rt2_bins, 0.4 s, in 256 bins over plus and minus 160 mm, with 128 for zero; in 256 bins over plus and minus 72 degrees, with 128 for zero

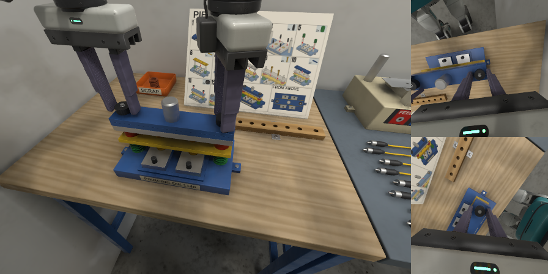R 413 -55 159, 0 0 -100, -99 -13 0, 42. L 462 147 159, 0 0 -100, 26 97 0, 42. Base. Head -3 45. Camera 151 -5 365, 71 -4 -70, -6 -100 0

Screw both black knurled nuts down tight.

0 128 128 128 128 128 212 171 128 128 128 128 128 212 171 128 128 128 128 128
